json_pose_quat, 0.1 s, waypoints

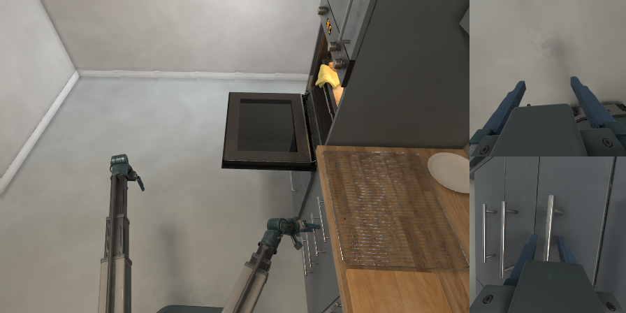R 528 -541 651, 27 -75 -60, 0 -62 78, 35. L 767 371 555, 1 0 -100, -1 -100 0, 80. Camera -52 -231 1854, 63 4 -77, 5 -100 -1
{"right": {"position": [0.528, -0.541, 0.651], "rotation": [0.431, 0.892, 0.058, 0.123], "gripper": 0.035}, "left": {"position": [0.767, 0.371, 0.555], "rotation": [0.002, 1.000, -0.003, 0.003], "gripper": 0.080}}

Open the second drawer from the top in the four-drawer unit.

{"right": {"rotation": [0.433, 0.891, 0.058, 0.123], "gripper": 0.000}, "left": {"rotation": [0.000, 1.000, 0.000, -0.001]}}
